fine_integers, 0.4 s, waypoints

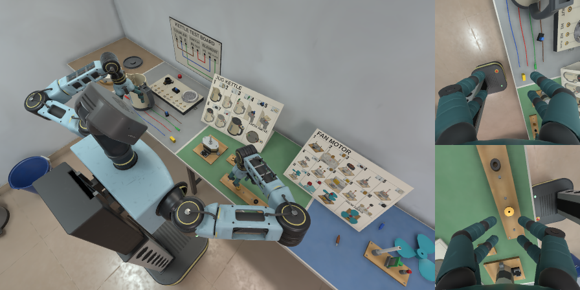R 391 -208 107, 0 0 -100, -97 26 0, 33, tips 19 -25 131, 19 25 131, -19 25 131, -19 -24 131. L 291 402 270, 7 -6 -100, 96 -26 8, 72, tips 19 44 131, 19 -44 131, -19 -44 131, -19 44 131. Base. Camera -11 -386 1020, 43 35 -83, 66 -76 2
39079,-20753,10718,19155,-24894,-27,3331,1857,-2480,13126,1857,2471,13116,-1857,2469,13118,-1857,-2430,13134,29121,40217,26982,24283,18520,322,7192,1864,4416,13076,1857,-4396,13141,-1857,-4389,13139,-1857,4421,13137,0,0,0

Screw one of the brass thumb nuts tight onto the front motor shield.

38853,-19799,2849,19152,-24901,-37,3357,1857,-2436,13123,1857,2410,13143,-1857,2407,13145,-1857,-2410,13144,29136,40180,26997,24293,18519,329,7227,1863,4423,13074,1857,-4486,13131,-1857,-4479,13129,-1857,4501,13124,-3,27,-1
